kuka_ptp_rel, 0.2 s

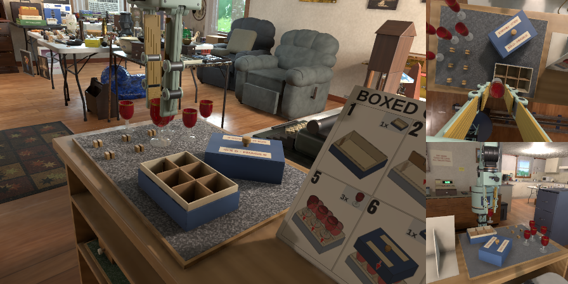R joints 16 45 96 1 40 -15, 820 -225 1002, 0 1 -100, -3 -100 -1, 41. Torso joints 219. Base. Camera 514 -716 1169, 62 68 -40, 76 -65 7

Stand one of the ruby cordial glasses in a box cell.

PTP_REL {A1 2.55, A2 1.62, A3 -4.53, A4 0.00, A5 2.93, A6 -2.55}
GRIP(39.0)
